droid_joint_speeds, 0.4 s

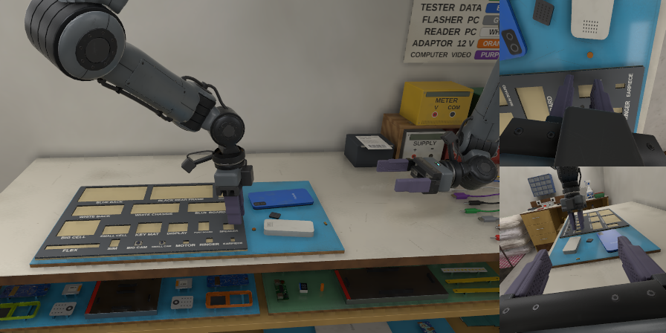R joints -14 35 -47 46 -57 75 136, 86 -206 115, 37 93 0, 93 -37 0, 94. L joints 5 36 -64 93 -39 -50 -25, 190 143 44, -5 -10 -99, -80 60 -2, 27. Torso joints 692. Base. Camera -499 472 499, 81 -42 -40, -46 -89 1

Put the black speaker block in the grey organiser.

[0.00, 0.00, 0.00, 0.00, 0.00, 0.00, 0.00, 0.00, 0.18, -0.55, -0.32, -0.26, 0.09, -0.49, -0.16, 0.71, 0.000, 0.000, 0.000, 0.000]
